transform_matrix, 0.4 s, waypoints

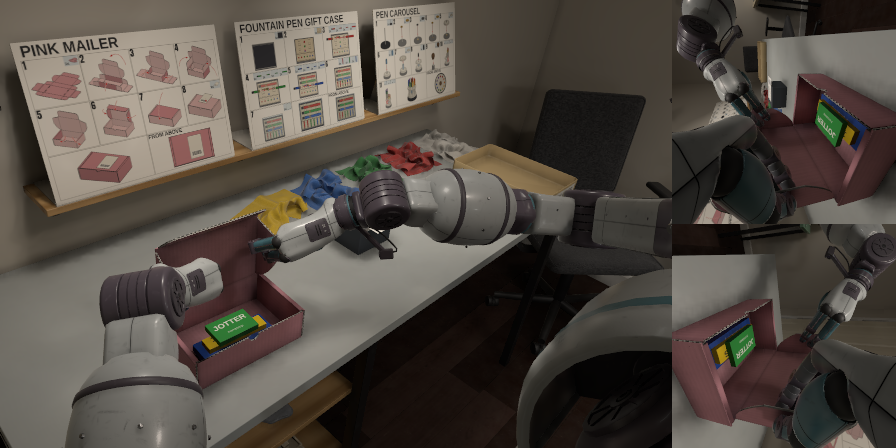R 762 -53 160, 82 -1 -58, 1 100 0, 2, tips 21 47 152, 29 65 154, 6 73 152. L 769 158 163, 82 -6 -56, 8 100 0, 0, tips 22 -44 152, 30 -62 153, 6 -66 152. Base. Camera 109 525 763, 55 -65 -52, -72 -69 10
right matrix: -0.579 0.012 0.815 0.762 0.005 1.000 -0.011 -0.053 -0.816 -0.002 -0.579 0.160; gripper: 0.002; thumb: 0.021 0.047 0.152; index: 0.029 0.065 0.154; middle: 0.006 0.073 0.152
left matrix: -0.562 0.078 0.823 0.769 0.046 0.997 -0.064 0.158 -0.826 0.002 -0.564 0.163; gripper: 0.000; thumb: 0.022 -0.044 0.152; index: 0.030 -0.062 0.153; middle: 0.006 -0.066 0.152
base: 0.000 0.000 0.000

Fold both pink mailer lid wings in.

right matrix: -0.383 0.156 0.911 0.740 0.071 0.988 -0.139 -0.041 -0.921 0.012 -0.389 0.142; gripper: 0.000; thumb: 0.023 0.058 0.148; index: 0.029 0.055 0.150; middle: 0.006 0.074 0.153
left matrix: -0.378 -0.060 0.924 0.746 -0.046 0.998 0.046 0.150 -0.925 -0.026 -0.380 0.144; thumb: 0.023 -0.057 0.148; index: 0.029 -0.053 0.149; middle: 0.006 -0.065 0.151
